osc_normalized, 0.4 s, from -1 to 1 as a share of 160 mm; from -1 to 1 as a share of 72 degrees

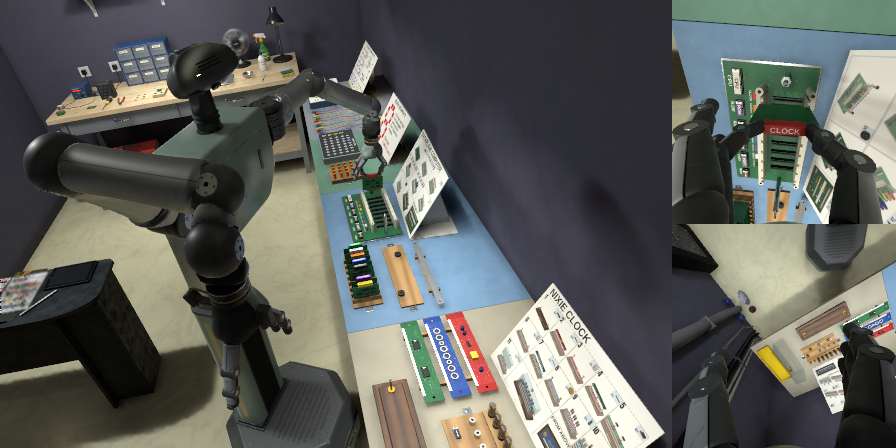R 429 -522 586, 0 0 -100, 0 100 0, 126, tips 0 -75 145, 23 74 147, 0 74 147, -23 74 147. L 207 758 145, -7 -2 -100, 89 46 -7, 44, tips 0 33 145, 23 -79 145, 0 -29 146, -23 -78 145. Base. Camera 789 -895 1188, -35 73 -59, 93 34 -13

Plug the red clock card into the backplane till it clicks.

[0.000, 0.000, 0.000, 0.000, 0.000, 0.000, -1.00, 0.000, 0.000, 0.000, 0.000, 0.000, 0.000, 0.000, 0.000, 0.000, 0.000, 0.000, 0.000, 0.003, -0.014, -0.012, -0.001, -0.003, 0.000, 0.55, 0.000, 0.000, 0.000, 0.000, 0.000, 0.000, 0.000, 0.000, 0.000, 0.000, 0.000, 0.000, 0.000, 0.000, 0.000]
